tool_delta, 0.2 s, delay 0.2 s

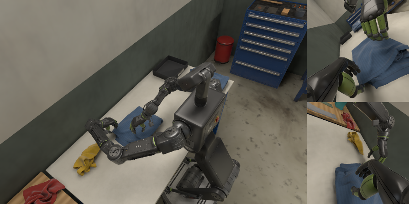R -166 1169 836, 0 100 0, -99 0 -14, 37, tips 15 21 124, 21 73 125, 4 73 125, -13 73 122, -27 76 110. L -352 1197 878, 7 99 9, -59 11 -80, 35, tips 15 -22 124, 21 -72 125, 4 -72 125, -13 -72 121, -27 -74 109. Base. Camera 1294, -4 73 69, 100 6 0

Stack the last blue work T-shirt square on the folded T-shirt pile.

R486484487500500534504t500498500i500502500m500502500r500502500l500502500 L500491476492500500506t500504500i500497500m500497500r500497500l500496500 B500500500
